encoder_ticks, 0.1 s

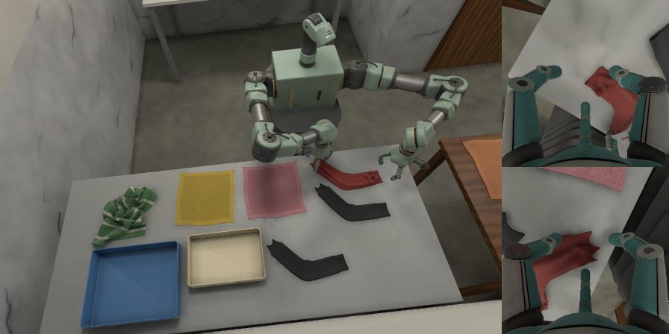R joints 102 4 -106 124 -112 85 111, 305 33 831, 0 0 -100, -95 30 0, 79, tips 0 -47 146, 41 24 146, -41 24 146. L joints 104 65 -102 119 -118 107 5, 410 336 882, -1 0 -100, 97 -23 -1, 80, tips 0 48 147, 42 -24 147, -41 -24 147. Torso joints 263. Base. Camera 956 -269 2029, -48 0 -88, 9 99 -5
3212,2095,847,3464,769,3010,3316,79,0,-47,146,41,24,146,-41,24,146,3237,2792,887,3399,702,3268,2104,80,0,48,147,42,-24,147,-41,-24,147,263,0,0,2048

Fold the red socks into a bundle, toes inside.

3199,2091,833,3467,746,3003,3327,78,0,-47,146,41,24,146,-41,23,146,3266,2823,868,3366,703,3284,1957,80,0,48,147,41,-24,147,-42,-24,147,263,0,0,2048
